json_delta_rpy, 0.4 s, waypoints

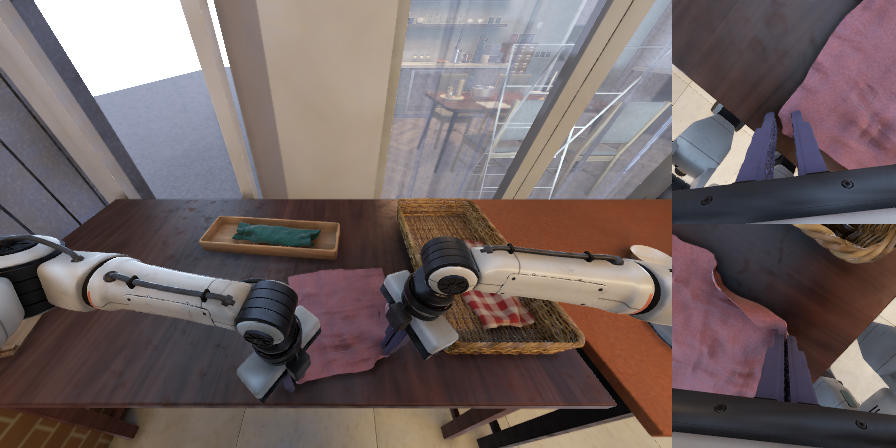R 348 -111 45, 0 15 -99, -92 -39 -6, 2. L 300 83 13, 0 0 -100, 79 -61 0, 19. Base. Head 0 40. Camera 155 0 535, 77 0 -64, 0 -100 0

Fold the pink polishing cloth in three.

{"right": {"position": {"x": 0.8, "y": 0.3, "z": -0.4}, "rotation": {"roll": -0.2, "pitch": -0.1, "yaw": 0.5}, "grip": 0.00}, "left": {"position": {"x": 7.3, "y": -5.6, "z": -5.0}, "rotation": {"roll": 0.4, "pitch": 0.4, "yaw": -0.1}, "grip": 0.04}, "base": {"forward": -0.1, "left": 0.0, "turn_left": 0.0}, "head": {"pan": 0.0, "tilt": -0.1}}
